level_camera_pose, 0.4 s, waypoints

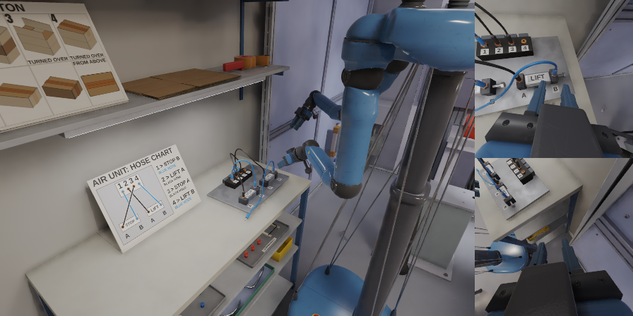R 353 618 1638, -56 77 -30, -48 0 88, 32. L 237 684 1275, -42 69 60, 82 0 57, 32. Base. Camera 810, 0 45 89, 100 0 0
R588655660444577470452500588032 L559671569458569560582500557032 B500500500

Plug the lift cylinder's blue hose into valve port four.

R588655660444577469452500588032 L560662568463576553582500557032 B500499500
